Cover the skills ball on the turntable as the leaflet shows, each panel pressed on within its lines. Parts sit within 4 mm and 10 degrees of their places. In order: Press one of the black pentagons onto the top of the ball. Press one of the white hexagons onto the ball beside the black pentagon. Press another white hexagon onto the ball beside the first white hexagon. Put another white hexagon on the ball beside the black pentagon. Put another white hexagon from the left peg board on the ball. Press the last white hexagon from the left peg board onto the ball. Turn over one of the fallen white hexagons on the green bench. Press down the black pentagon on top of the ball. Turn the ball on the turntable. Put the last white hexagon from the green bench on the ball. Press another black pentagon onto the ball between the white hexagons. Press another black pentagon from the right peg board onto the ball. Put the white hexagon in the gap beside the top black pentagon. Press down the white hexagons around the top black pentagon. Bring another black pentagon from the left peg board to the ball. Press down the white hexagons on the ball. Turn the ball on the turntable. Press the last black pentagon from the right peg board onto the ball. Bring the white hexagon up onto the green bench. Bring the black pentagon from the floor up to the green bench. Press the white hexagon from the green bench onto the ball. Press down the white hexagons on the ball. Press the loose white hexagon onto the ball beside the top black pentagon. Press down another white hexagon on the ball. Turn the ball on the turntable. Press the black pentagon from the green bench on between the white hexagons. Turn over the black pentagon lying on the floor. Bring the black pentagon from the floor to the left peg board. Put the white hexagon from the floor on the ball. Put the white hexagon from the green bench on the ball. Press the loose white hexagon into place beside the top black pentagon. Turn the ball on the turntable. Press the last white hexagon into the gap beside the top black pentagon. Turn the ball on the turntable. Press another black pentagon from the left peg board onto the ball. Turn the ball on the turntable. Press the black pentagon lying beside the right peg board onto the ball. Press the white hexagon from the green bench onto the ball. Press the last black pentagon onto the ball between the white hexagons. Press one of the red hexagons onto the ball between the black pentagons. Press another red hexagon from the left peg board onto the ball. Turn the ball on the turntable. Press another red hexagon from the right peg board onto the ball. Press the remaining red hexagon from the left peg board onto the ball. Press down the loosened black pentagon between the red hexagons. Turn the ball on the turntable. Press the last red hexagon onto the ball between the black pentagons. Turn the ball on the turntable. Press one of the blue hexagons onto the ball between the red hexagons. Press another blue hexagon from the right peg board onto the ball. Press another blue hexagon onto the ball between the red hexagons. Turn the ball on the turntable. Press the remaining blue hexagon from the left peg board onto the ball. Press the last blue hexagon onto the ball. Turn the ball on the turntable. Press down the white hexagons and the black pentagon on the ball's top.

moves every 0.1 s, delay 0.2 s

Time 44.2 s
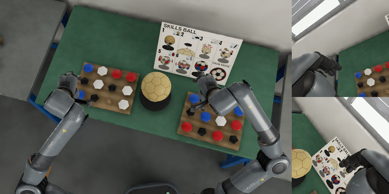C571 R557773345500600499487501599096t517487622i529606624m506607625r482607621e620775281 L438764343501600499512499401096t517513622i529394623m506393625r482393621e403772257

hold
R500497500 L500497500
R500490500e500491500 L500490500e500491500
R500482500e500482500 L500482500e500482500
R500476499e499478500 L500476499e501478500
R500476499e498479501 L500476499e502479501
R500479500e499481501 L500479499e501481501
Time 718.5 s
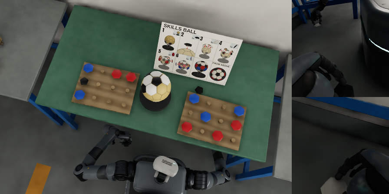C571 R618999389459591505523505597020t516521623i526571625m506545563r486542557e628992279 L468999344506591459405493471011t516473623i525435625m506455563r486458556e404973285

R475484451499486501500t502511498i499489498
R474487451499486501500t502509498i499491498
R473490450499486501500t502508498i499493498
R472493449499486501500t502506499i500494499
R472497450500486501500t502505499i500495499m500500501r500500501
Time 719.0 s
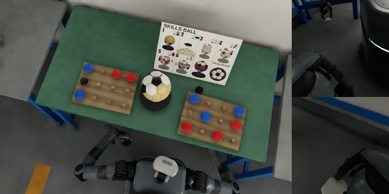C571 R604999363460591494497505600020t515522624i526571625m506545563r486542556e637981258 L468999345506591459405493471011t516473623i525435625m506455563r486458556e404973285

R472502450500485501500t502508499i500492498
R473507454499485501500t501510498i499490497
R475511460499485501500t501511498
R479514469499487501500t502513498i499489498m500500499
R483516478499489501500t502511498i499490498r500500499
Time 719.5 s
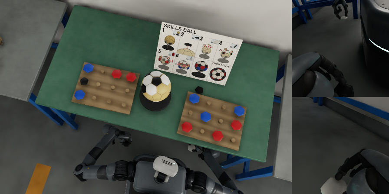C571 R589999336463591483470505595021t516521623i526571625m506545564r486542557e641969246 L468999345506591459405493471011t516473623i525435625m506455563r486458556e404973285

R489515486500493500500t502510498i499491498
R493512492500496500500t502507499i500493499
R496508496t502505499i500495499m500500501r500500501
hold
Rt501504499m500499502r500500502
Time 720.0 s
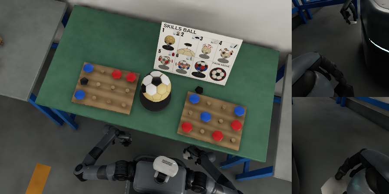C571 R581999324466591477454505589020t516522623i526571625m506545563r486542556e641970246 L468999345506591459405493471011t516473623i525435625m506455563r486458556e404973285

Rm500499502r500499502
Rt501506499
Ri500494499 B495500500
Rt501507499m500500499r500501499 B484500500
Ri500493499m500501499 B469500500
Rm500501498 B456500500
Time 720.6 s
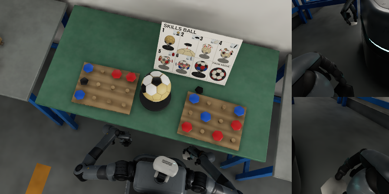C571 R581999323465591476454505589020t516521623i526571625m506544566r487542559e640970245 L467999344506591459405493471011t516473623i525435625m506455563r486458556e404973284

Rr500500499 B448500500
B444500499
Rt501506499i500494498 B446500499
Rm500500501 B453500499
Rt501505500i500495499r500500501 B464500500
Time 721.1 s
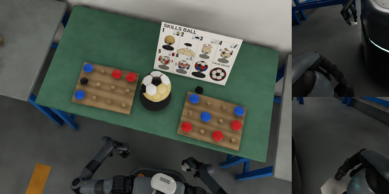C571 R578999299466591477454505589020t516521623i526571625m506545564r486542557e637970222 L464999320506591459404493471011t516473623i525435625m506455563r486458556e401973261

Rt501507499i500494499 B479500500
Rt501508499i499493499
Rm500500499r500500499
Rt501507499
Rt501506499i499494499
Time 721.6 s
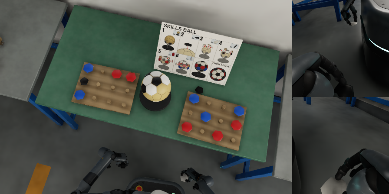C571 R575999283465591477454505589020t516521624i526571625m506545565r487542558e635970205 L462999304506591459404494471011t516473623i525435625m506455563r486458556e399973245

hold
Rt501505499i500495499m500500501r500500501
hold
Rm500499502
Rr500499501
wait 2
R500497500 L500497500
R500494500e500494500 L500494500e500494500
R500491500e499491500 L500491500e500490500
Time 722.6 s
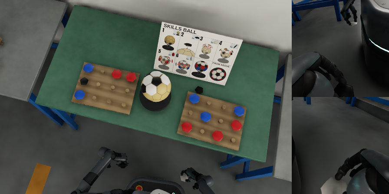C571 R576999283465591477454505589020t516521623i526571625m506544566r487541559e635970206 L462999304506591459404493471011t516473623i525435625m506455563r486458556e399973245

R500488500e499488500 L500488500e501488500
R500485500e500485500 L500485500e500485500
R500482500e500482501 L500482500e500482500
R500480500e500480500 L500480500e500480500
R500477500e501478500 L500477500e499478500
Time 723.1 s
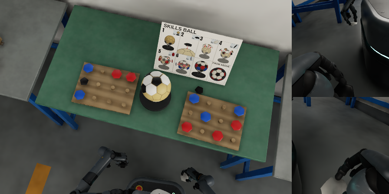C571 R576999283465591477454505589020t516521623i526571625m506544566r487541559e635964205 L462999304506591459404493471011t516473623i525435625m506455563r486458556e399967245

R500475500e502477499 L500475500e499477500
R500476500e501478500 L500476500e499478500
R500480500e500480500 L500480500e500480500
R500481500e500481500 L500481500e501481500
R500481500e500481500 L500481500e500481500
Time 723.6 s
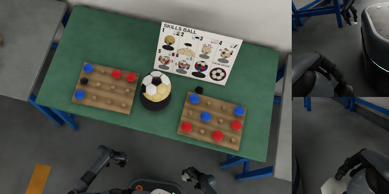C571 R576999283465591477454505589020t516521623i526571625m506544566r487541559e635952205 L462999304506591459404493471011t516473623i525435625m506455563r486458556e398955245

R500480500e500480500 L500480500e500480500
R500479500e500479500 L500479500e500479500
R500478500e500479500 L500479500e500479500
R500480500e500480500 L500480500e500480500
R500482500e500481501 L500481500e500481500
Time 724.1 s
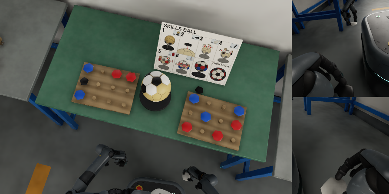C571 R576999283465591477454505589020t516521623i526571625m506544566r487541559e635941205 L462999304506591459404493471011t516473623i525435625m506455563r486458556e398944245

R500482500e500481501 L500482500e500481500
R500479500e500480500 L500480500e500480500
R500479500e500480500 L500479500e500480500
R500480500e500481500 L500480500e500480500
R500481500e500481500 L500481500e500481500
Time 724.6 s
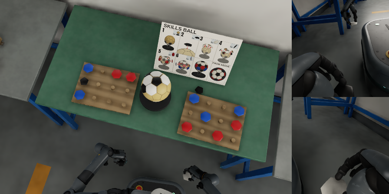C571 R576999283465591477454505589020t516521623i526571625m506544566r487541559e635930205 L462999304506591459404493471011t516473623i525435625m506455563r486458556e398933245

R500481500e500481500 L500481500e500481500
R500482500e500482501 L500482500e501482500
R500482500e500482501 L500482500e501481500
R499479500e500480500 L500479500e500479500
R500479500e500480500 L500479500e500479500
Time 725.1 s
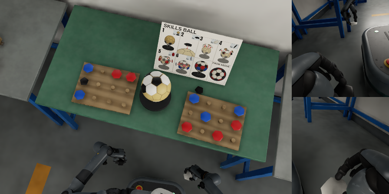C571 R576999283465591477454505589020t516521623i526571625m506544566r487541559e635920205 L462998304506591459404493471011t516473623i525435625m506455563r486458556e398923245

R500480500e500480500 L500480500e500480500
R500480500e500480500 L500480500e500480500
R500480500e500480500 L500480500e500480500
R500481500e500480500 L500481500e500480500
R500480500e500480500 L500480500e500480500
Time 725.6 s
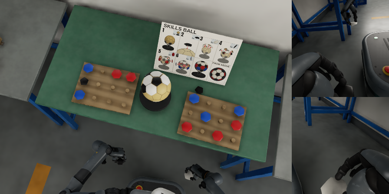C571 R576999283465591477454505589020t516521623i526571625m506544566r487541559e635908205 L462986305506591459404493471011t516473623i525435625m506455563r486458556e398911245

R500480500e500480500 L500480500e500480500
R500480500e500480500 L500480500e500480500
R500480500e500480500 L500480500e500480500
R500480500e500480500 L500480500e500480500
R500479500e500480500 L500479500e500480500
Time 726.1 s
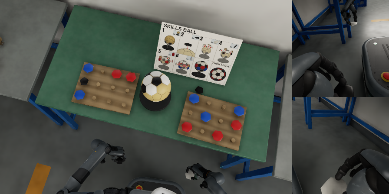C571 R576990283465591477454505589020t516521623i526571625m506544566r487541559e635897205 L462976304506591459404493471011t516473623i525435625m506455563r486458556e398900245

R500480500e500480500 L500480500e500480500
R500480500e500480500 L500480500e500480500
R500480500e500480500 L500480500e500480500
R500480500e500480500 L500480500e500480500
R500480500e500480500 L500480500e500480500
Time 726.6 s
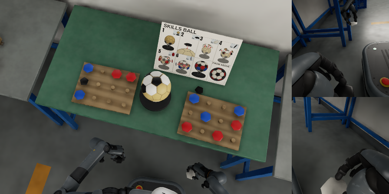C571 R576979283465591477454505589020t516521623i526571625m506544566r487541559e635886205 L462964305506591459404493471011t516473623i525435625m506455563r486458556e398889245

R500480500e500480500 L500480500e500480500
R500481500e500481500 L500481500e500481500
R500484500e499483501 L500484500e501483500
R500487500e498485501 L500487500e502484500
R500490500e499489501 L500490500e501488500
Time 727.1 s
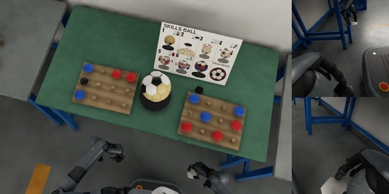C571 R576968283465591477454505589020t516521623i526571625m506544566r487541559e635875205 L462953305506591459404493471011t516473623i525435625m506455563r486458556e398878245

R500494500e500493500 L500494500e500493500
R500497500 L500497500
hold
hold
hold
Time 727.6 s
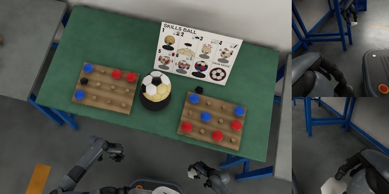C571 R576963283465591477454505589020t516521623i526571625m506544566r487541559e635870206 L462949305506591459404493471011t516473623i525435625m506455563r486458556e399873245

R500499500 L500499499
R500496500e500497500 L500496500e500497500
R500492500e500493500 L500493500e500493500
R500489500e500488500 L500489500e500488500
R500485500e500485500 L500485500e500484500
R500481500e500481500 L500481500e500481500
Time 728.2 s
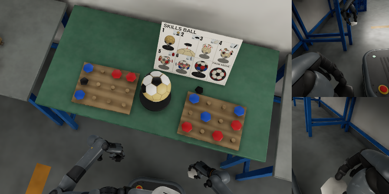C571 R575961283465591477454505589020t516521623i526571625m506544566r487541559e635869206 L462947304506591459404493471011t516473623i525435625m506455563r486458556e399871245

R500478500e500478500 L500477500e500479500
R500475500e501476499 L500474500e499477499
R500474500e501476499 L500474500e499477499
R500476500e501477499 L500476500e499477500
R500478500e500478500 L500479500e500478500
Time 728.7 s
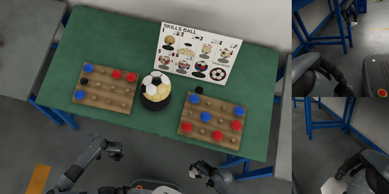C571 R576949283465591477454505589020t516521623i526571625m506544566r487541559e635858205 L462935305506591459404493471011t516473623i525435625m506455563r486458556e399861245

R500479500e500479500 L500480500e500479500
R500479500e500479500 L500479500e500479500
R500479500e500479500 L500478500e500479500
R500480500e500480500 L500480500e500479500
R500479500e500479500 L500480500e500480500
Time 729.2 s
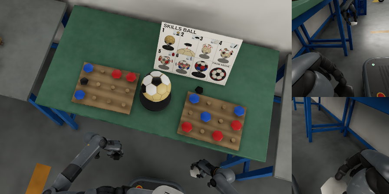C571 R576937283465591477454505589020t516521623i526571625m506544566r487541559e635846205 L462923305506591459404493471011t516473623i525435625m506455563r486458556e398849245

R500480500e500480500 L500480500e500480500
R500481500e500480500 L500480500e500480500
R500479500e500480500 L500479500e500479500
R500479500e500479500 L500479500e500480500
R500479500e500479500 L500479500e500480500
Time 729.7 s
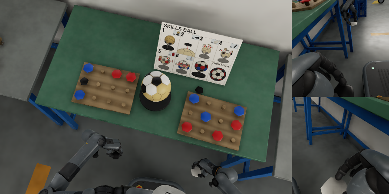C571 R576926283465591477454505589020t516521623i526571625m506544566r487541559e635834205 L462911304506591459404493471011t516473623i525435625m506455563r486458556e398837245

R500480500e500480500 L500480500e500480500
R500480500e500480500 L500480500e500480500
R500479500e500480500 L500480500e500479500
R500479500e500479500 L500479500e500479500
R500480500e500479501 L500480500e500479500
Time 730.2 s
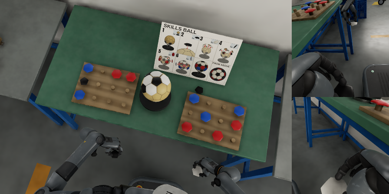C571 R576914283465591477454505589020t516521623i526571625m506544566r487541559e635823205 L462900305506591459404493471011t516473623i525435625m506455563r486458556e398826245

R500479500e500479501 L500479500e500479500
R500479500e500479500 L500479500e500479500
R500479500e500479500 L500478500e500479500
R500479500e500479500 L500479499e500479500
R500479500e500479500 L500479499e500479500
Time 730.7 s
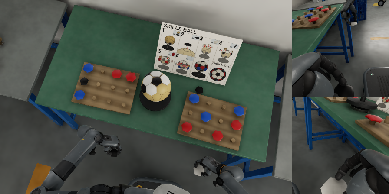C571 R576903283465591477454505589020t516521623i526571625m506544566r487541559e635811205 L462888305506591459404493471011t516473623i525435625m506455563r486458556e398814245

R500480500e500480500 L500480500e500480500
R500483500e499482500 L500483501e501482501
R500487500e498485501 L500488500e502485501
R500492500e499490501 L500492500e501490500
R500496500 L500496500
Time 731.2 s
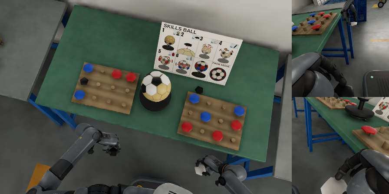C571 R576892283465591477454505589020t516521623i526571625m506544566r487541559e635800205 L462878304506591459404493471011t516473623i525435625m506455563r486458556e399803245

hold
hold
hold
R501496502 L499495503500498500500
R501492504 L498492506500497500500
R502489507 L497489508500496500500
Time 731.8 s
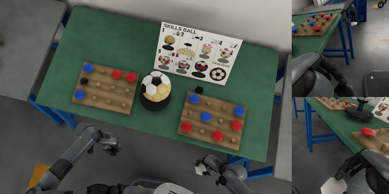C571 R576891284465591477454505589020t516521623i526571625m506544566r487541559e635798206 L462877304506591459404493471011t516473623i525435625m506455563r486458556e399801245

R503487509 L496487510500494499500
R503485510 L495484513500493499500
R503482512501501501500 L494482514501492500500
R504480514 L494481516501491500500
R504478514 L494481518500490499500
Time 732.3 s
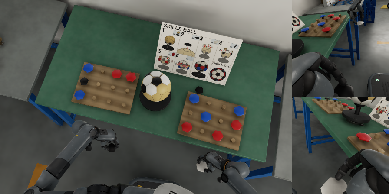C571 R577885287466591477454505589020t516521623i526571625m506544566r487541559e637795207 L460870310511591460408494462011t516473623i525435625m506455563r486458556e398799245

R504477516 L493480521500490499500
R504476517500501500500 L493479523501489499500
R503474517 L492479526501488500500
R504473518501501501500 L492480527500488500500
R503473520 L492481529500488499500
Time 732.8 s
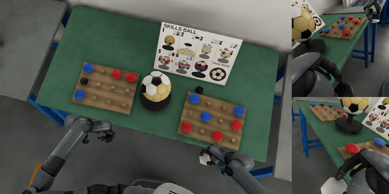C571 R579873296464591478456504589020t516521623i526571625m506544566r487541559e640790211 L457859320519591464416496445011t516473623i525435625m506455563r486458556e397796245

R503473521 L493482530501488499500
R502473521 L493484532501487499500
R502474522501501500500 L493484533501487499500
R501476524501501501500 L493485533501487500500
R501477525 L493485532501487500500
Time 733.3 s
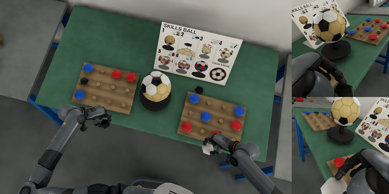C571 R581858307464591479456503590020t516521623i526571625m506544566r487541559e642786217 L453849337528591470432497427011t516473623i525435625m506455563r486458556e396795250

R500479526500501501500 L494486532501488499500t502493498i499508497e501496515
R500481526 L495487532501488499500
R499483525501501500500 L494487531501488500500t502491498
R499484525 L495488529501489500500t502489498i499510497
R499486525 L496489527502489499500t502491498i499508498
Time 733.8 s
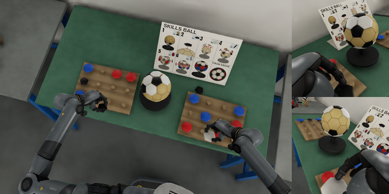C571 R581846321462591480458502591020t516521623i526571625m506544566r487541559e643788226 L450841355535591478450498413012t516473623i525435625m506455563r486458556e397794259

R498487524501501501500 L496490525501490499500t502493498i500507498
R498488522 L496490524501491500500
R499490519 L497491522501491500500
R499491517 L497493518501492500500
R499492515 L498493516501494500500
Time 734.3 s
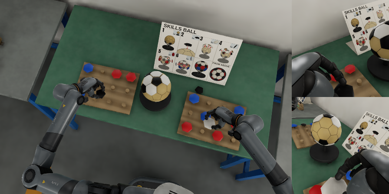C571 R580839334461591482459500591020t516521623i526571625m506544566r487541559e642792237 L448835370540591486468499405012t516473623i525435625m506455563r486458556e399794267

R499494512 L498494513501495500500
R499496510501501500500 L498496510501496500500
R499497505 L499498505
L500499501500499500500
hold
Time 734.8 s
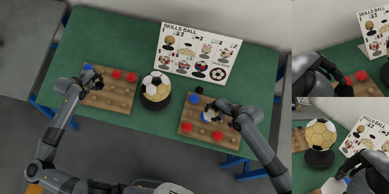C571 R580835342461591483459500591020t516521623i526571625m506544566r487541559e640793244 L447832379541591491479500402012t516473623i525435625m506455563r486458556e401794271

hold
R501501500
R501504500e500505501 L500504500e499503500
R500511500e500512501 L500511500e499510500
R499518500e500518501 L500518500e500518500
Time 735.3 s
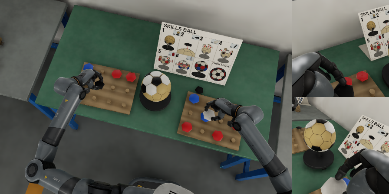C571 R580835342461591483459500591020t516521623i526571625m506544566r487541559e640793244 L447832379541591492480500402012t516473623i525435625m506455563r486458556e401794272

R500523500e499522501 L500523500e501522500
R500526500e499523500 L500527500e501523500
R500523500e499522501 L500524500e500522500
R500521500e500521501 L500521500e500521500
R500521500e500521501 L500520500e500521500
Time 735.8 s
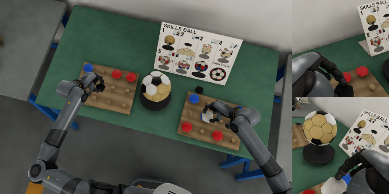C571 R580845342461591483459500591020t516521623i526571625m506544566r487541559e640803244 L447843379541591492480500402012t516473623i525435625m506455563r486458556e401804272

R500521500e500521500 L500520500e500521500
R500520500e500521500 L500520500e500521500
R500520500e500521500 L500520500e500521500
R500518499e500520501 L500518499e499520500
R500511499e501516501 L500511499e499515500
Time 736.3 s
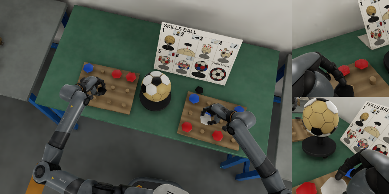C571 R580857342461591483459500591020t516521623i526571625m506544566r487541559e640815244 L447855379541591492480500402012t516473623i525435625m506455563r486458556e401816272

R500504500 L500504500
hold
hold
hold
R499499500500498499500
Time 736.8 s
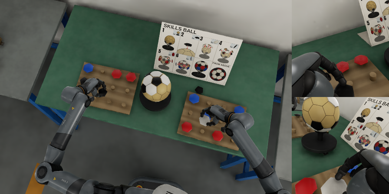C571 R580862342461591483459500591020t516521623i526571625m506544566r487541559e640821244 L447860379541591492480500402012t516473623i525435625m506455563r486458556e401822272

R497497500500495499500
R494495500502491498500
R492494500503487496500
R490492501503483495500
R488490501504480494500
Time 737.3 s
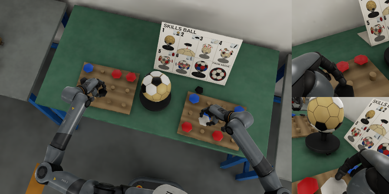C571 R578861342464592482453499588020t516521623i526571625m506544566r487541559e640821246 L447860379541591492480500402012t516473623i525435625m506455563r486458556e401822272

R485488501505477493500
R483486501506475493500
R481484501506474493500t501506499i500494499
R480483502505474492500t501505499i500495499
R478482502505474492500
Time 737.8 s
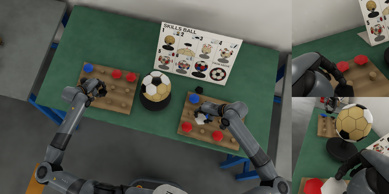C571 R572856343484597480422500563020t516521623i526571625m506544566r487541559e637820258 L447860379541591492480500402012t516473623i525435625m506455563r486458556e401822272

R477481502506475492500
R475480501506475493500t501506499
R475480502505474493500i500494499r500501500
R475480502505474492500
R475480503506475492500t501507499m500501499r500501499
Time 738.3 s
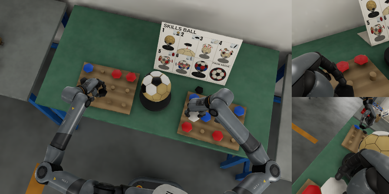C571 R560846344506599488402509519020t516521623i526571625m506544566r487541559e629817276 L447860379541591492480500402012t516473623i525435625m506455563r486458556e401822272

R474481503506475492500t501506499
R474481503506474493500t501507499
R475481504506474493500t501508499i499492498m500500499r500500499
R476482504505475492500t501510499i499491498e473479523
R476484504505475492500t501511498i499490497m500500499e476470520
